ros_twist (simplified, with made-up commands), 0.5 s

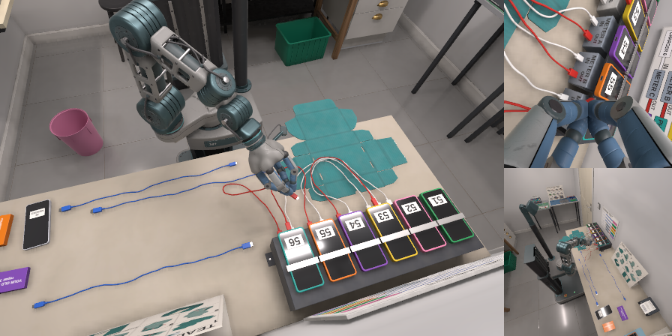R 494 148 981, 64 41 -65, 77 -35 54, 0, tips 0 -9 158, 9 0 158, 0 9 158, -9 0 159. Base. Camera 779 -64 1668, -47 17 -86, 29 96 2

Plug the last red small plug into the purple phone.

twist: {linear: {x: 0.007, y: 0.192, z: -0.032}, angular: {x: 0.00, y: 0.00, z: -0.32}}
gripper: {position: 0.000}
thumb: {thumb_x: 0.000, thumb_y: 0.000, thumb_z: 0.000}
index: {index_x: 0.000, index_y: 0.000, index_z: 0.000}
middle: {middle_x: 0.000, middle_y: 0.000, middle_z: 0.000}
ring: {ring_x: 0.000, ring_y: 0.000, ring_z: 0.000}
cmd_vel: {linear: {x: 0.000, y: 0.000}, angular: {z: 0.000}}
